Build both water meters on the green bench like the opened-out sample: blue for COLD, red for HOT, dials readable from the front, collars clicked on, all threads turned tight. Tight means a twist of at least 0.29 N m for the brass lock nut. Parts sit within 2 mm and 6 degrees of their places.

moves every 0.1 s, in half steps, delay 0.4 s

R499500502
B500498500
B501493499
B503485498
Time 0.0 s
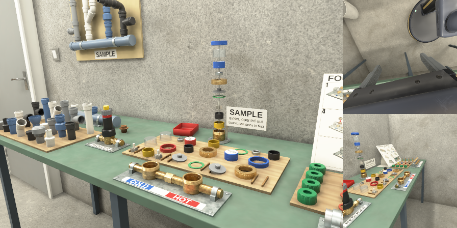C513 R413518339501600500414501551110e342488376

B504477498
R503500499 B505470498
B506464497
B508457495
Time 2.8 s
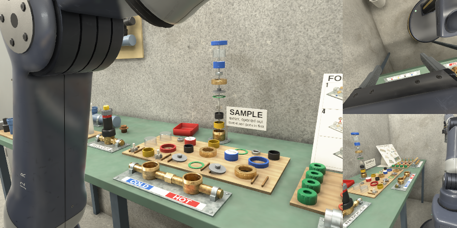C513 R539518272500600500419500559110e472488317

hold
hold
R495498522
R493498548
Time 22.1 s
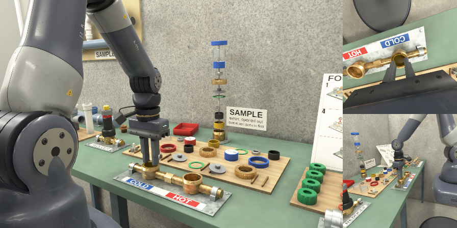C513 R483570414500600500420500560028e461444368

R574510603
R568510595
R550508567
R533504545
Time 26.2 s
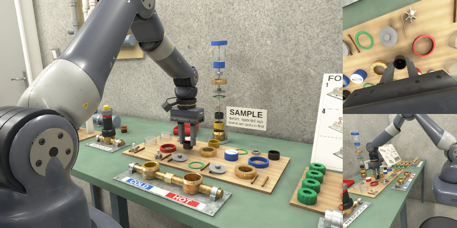C513 R511572453500600499420501560034e478466394

R429494399
R437496410
R445498421
R462498444
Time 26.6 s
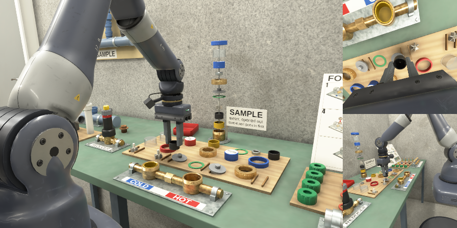C513 R498566435501600500420501560034e469452381

R476498465
R488498480
R492500489
hold
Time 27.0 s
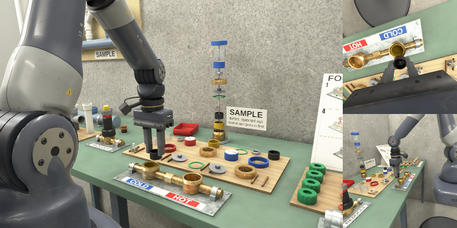C513 R485566416501600500420501560034e461444368

R499500497
hold
R501498498
R501500498
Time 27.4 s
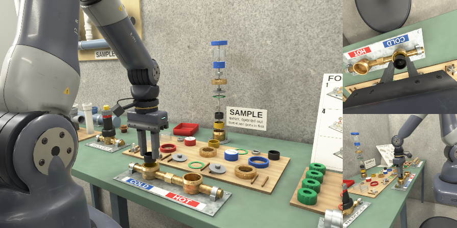C513 R482566413500600499420501560034e459442364

R500506500
R498514499
R499514497
R501510498
R501508498
R500510500
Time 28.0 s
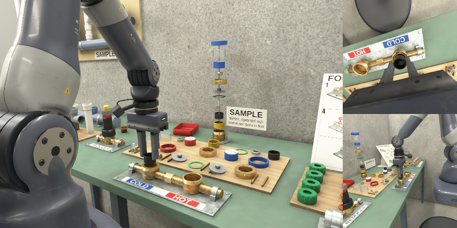C513 R482567413500600499420501560034e459442365

R501514498
R501514498
hold
hold
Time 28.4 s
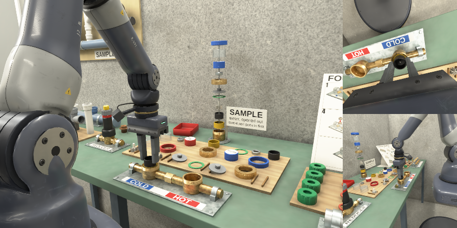C513 R482569413500600500420501560034e460443367

hold
R498500499500500500510
R498500499500500500509
hold
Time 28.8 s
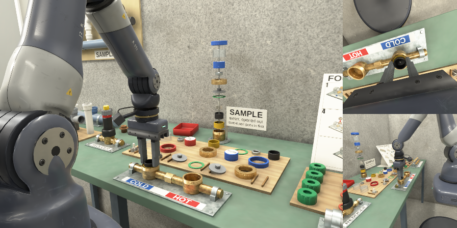C513 R482571413500600499420501560034e461444368

R501498498
R500490500
R500476504
R491468525
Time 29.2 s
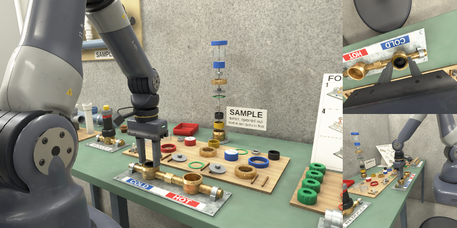C513 R482571413500600499420501560043e461444369

R478470559
R466484586500500500479
R460500601
R458508609
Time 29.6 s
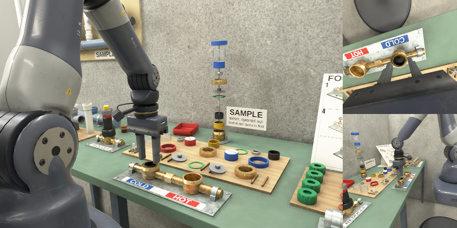C513 R481568414500600500420501560043e460443367

R457512611
R461514599
R465514588
R472510569
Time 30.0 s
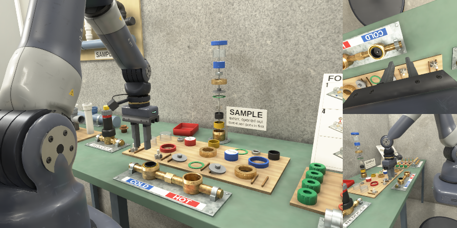C513 R474566433500600499420501560028e457446374

R483506545
R490502524
R493500512
R497498505
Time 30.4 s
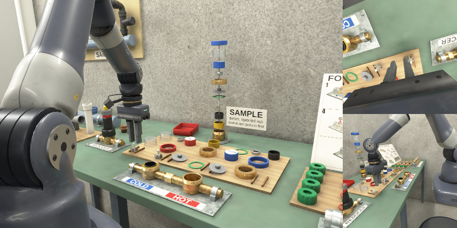C513 R466569454500600499420501560022e455455389

hold
hold
hold
hold
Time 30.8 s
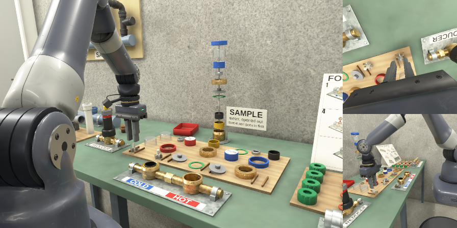C513 R463569460500600499420501560022e453458394

R504500497
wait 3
R501506498
R503514499
R503522499
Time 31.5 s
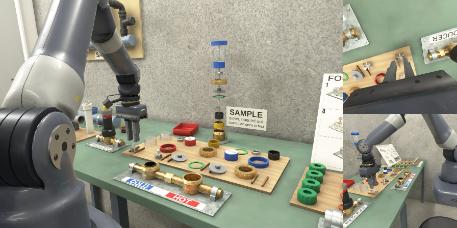C513 R464569460500600499420500560022e454459394

R502524501
R501518498
R501512498
hold
hold
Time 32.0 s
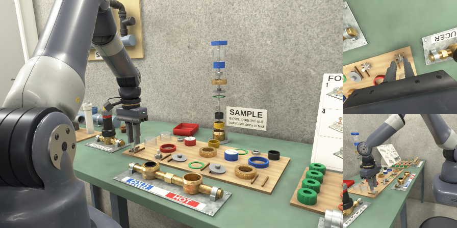C513 R464573460500600499420501560022e454460396

R499498497502500501478
hold
hold
hold
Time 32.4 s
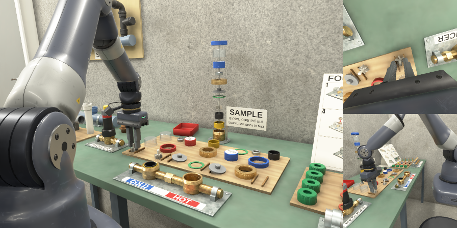C513 R464576460500600499420501560022e454462398

hold
hold
hold
R501498498
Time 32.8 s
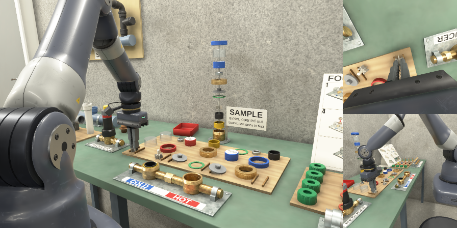C513 R464576460500600500420500560007e454461397

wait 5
R501496498
R501494498
R501490498
R501486498
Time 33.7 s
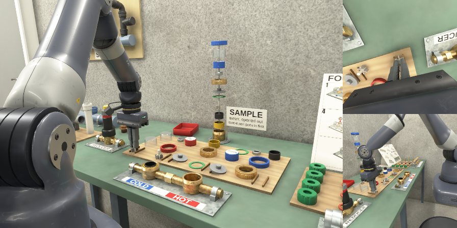C513 R464576460500600500420500560006e454461397

R501484498
R501484498
hold
hold
R502496496499500497500
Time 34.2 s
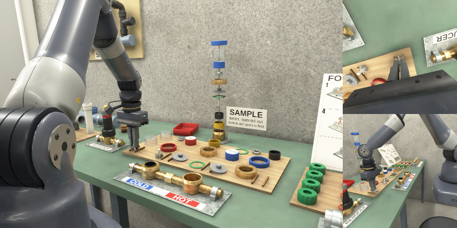C513 R464575460499600500420499560006e454461397

hold
hold
hold
hold
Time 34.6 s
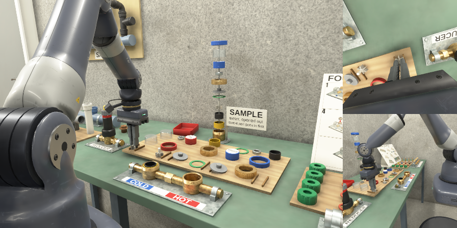C513 R464573461499600500420499560006e454460396

hold
hold
hold
hold
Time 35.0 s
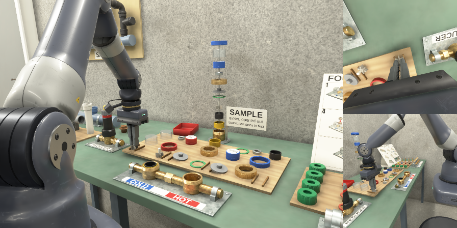C513 R464574460500600500420500560006e454460396

hold
hold
hold
hold
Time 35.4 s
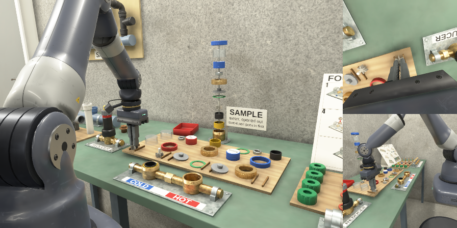C513 R464574461500600500420500560006e454460396

hold
hold
hold
hold
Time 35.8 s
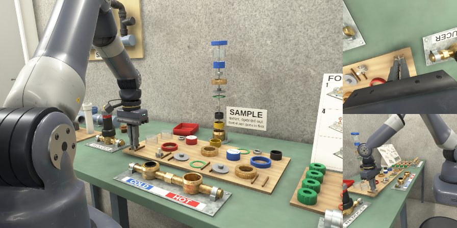C513 R464574461500600500420500560006e454460396

hold
hold
hold
hold
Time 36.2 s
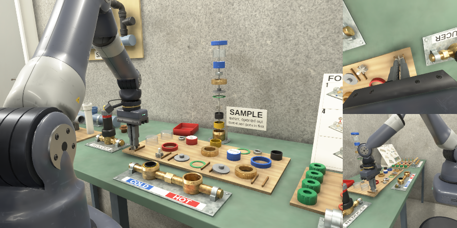C513 R464574461500600500420499560006e454460396

hold
hold
hold
hold
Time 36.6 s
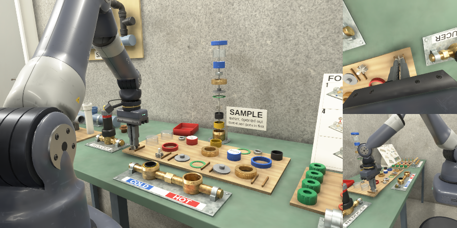C513 R464574460500600500420500560006e454460396

hold
hold
hold
hold
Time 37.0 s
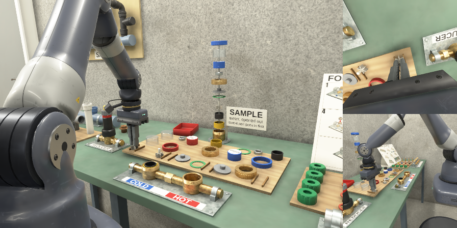C513 R464574461500600500420500560006e454460396

hold
hold
hold
hold
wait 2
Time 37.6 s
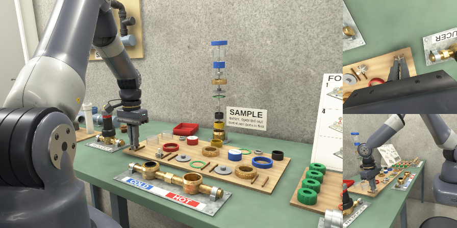C513 R464574460500600500420500560006e454460396

hold
hold
hold
hold
hold
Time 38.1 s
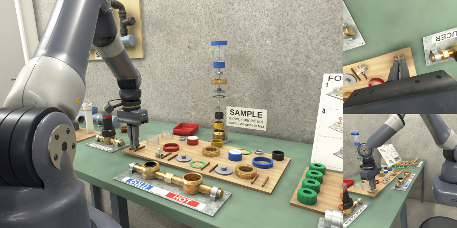C513 R464574461500600500420500560006e454460396

hold
hold
hold
hold
hold
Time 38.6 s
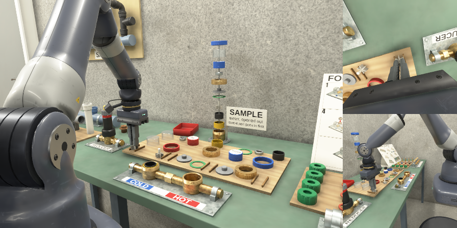C513 R464574460500600500420500560006e454460396

hold
hold
hold
hold
hold
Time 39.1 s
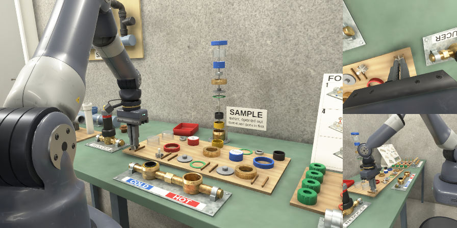C513 R464574460500600500420500560006e454460396

hold
hold
hold
hold
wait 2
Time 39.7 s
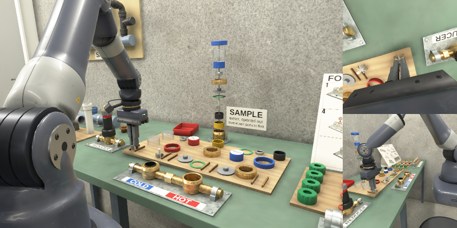C513 R464574460500600500420500560006e454460396

hold
hold
hold
hold
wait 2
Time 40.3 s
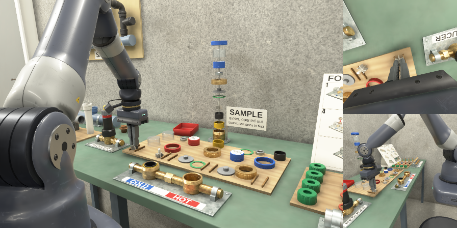C513 R464574460500600500420500560006e454460396

hold
hold
hold
hold
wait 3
